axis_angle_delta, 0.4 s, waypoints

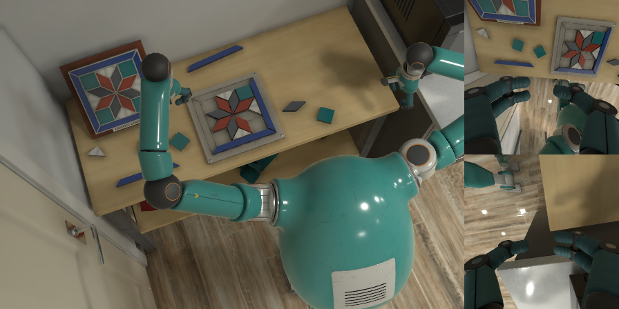R 340 -278 149, -1 1 -100, 100 1 -1, 35, tips 0 -27 129, 12 25 131, -12 25 131. L 380 421 330, 5 2 -100, 17 -99 -1, 32, tips 0 25 129, 12 -24 131, -12 -24 131. Base. Camera -320 305 1649, 37 -2 -93, -21 -98 -6

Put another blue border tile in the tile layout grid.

right position: 0.0 0.0 0.0; rotation: -0.97 -0.22 0.07 0.1; gripper: 3.5; thumb: 0.0 0.0 0.1; index: 0.0 0.0 0.0; middle: 0.0 0.0 0.0
left position: -0.7 6.1 -9.7; rotation: -0.34 0.51 0.79 3.1; gripper: 3.2; thumb: 0.0 0.0 0.0; index: 0.0 0.0 0.0; middle: 0.0 0.0 0.0
base: 0.0 0.0 0.0
